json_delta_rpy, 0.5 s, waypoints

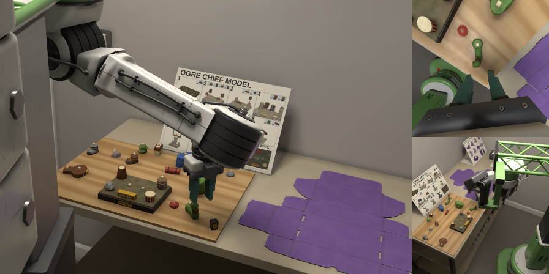R 487 -289 942, 0 0 -100, 46 -89 0, 36. Base. Camera -626 -253 1651, 90 -3 -43, 0 -100 7

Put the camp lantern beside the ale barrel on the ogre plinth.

{"arm": {"position": {"x": -14.8, "y": -39.7, "z": -32.7}, "rotation": {"roll": -0.2, "pitch": 0.2, "yaw": -8.3}}, "base": {"forward": 0.1, "left": -0.2, "turn_left": 0.0}}
